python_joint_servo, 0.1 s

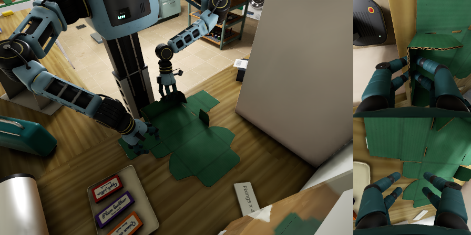R joints 75 52 -96 82 -79 59 106, 527 -234 93, 5 34 -94, -16 93 33, 44, tips 19 -30 131, 19 30 131, -19 30 131, -19 -30 131. L joints 71 23 -112 116 -137 66 104, 346 -11 44, 25 -19 -95, 96 -3 26, 0, tips 19 7 128, 19 -5 128, -19 -6 128, -19 7 128. Torso joints 884. Base. Camera 902 -349 656, -54 36 -76, 62 78 -6
right.servo_j([1.316, 0.909, -1.674, 1.435, -1.382, 1.038, 1.844])
right.gripper.move(0.044)
right.move_thumb(0.019, -0.030, 0.131)
right.move_index(0.019, 0.030, 0.131)
right.move_middle(-0.019, 0.030, 0.131)
right.move_ring(-0.019, -0.030, 0.131)
left.servo_j([1.243, 0.400, -1.950, 2.016, -2.399, 1.144, 1.807])
left.gripper.move(0.000)
left.move_thumb(0.019, 0.007, 0.128)
left.move_index(0.019, -0.005, 0.128)
left.move_middle(-0.019, -0.006, 0.128)
left.move_ring(-0.019, 0.007, 0.128)
torso.move(0.884)
base.move(0.000, 0.000, 0.000)

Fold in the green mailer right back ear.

right.servo_j([1.278, 0.889, -1.661, 1.376, -1.338, 0.999, 1.904])
right.gripper.move(0.045)
right.move_thumb(0.019, -0.031, 0.131)
left.servo_j([1.243, 0.446, -1.944, 2.049, -2.413, 1.104, 1.805])
left.move_thumb(0.019, -0.013, 0.117)
left.move_index(0.019, 0.030, 0.096)
left.move_middle(-0.019, 0.027, 0.100)
left.move_ring(-0.019, -0.027, 0.101)
